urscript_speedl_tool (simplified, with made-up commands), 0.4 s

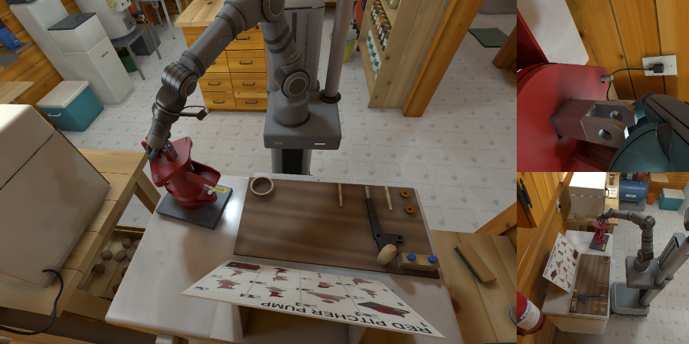R -324 468 474, -46 85 27, -36 10 -93, 27, tips 13 11 104, 13 65 105, 5 36 59. Base. Camera 722, -7 78 63, 100 9 0

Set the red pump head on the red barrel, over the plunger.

speedl(in_tool([-0.008, -0.007, -0.061, 0.00, 0.00, 0.00]), a=5)
rq_move(175)
set_thumb([0.000, 0.000, 0.000])
set_index([0.000, 0.000, 0.000])
set_middle([0.000, 0.001, 0.009])
set_base([0.000, 0.000, 0.000])
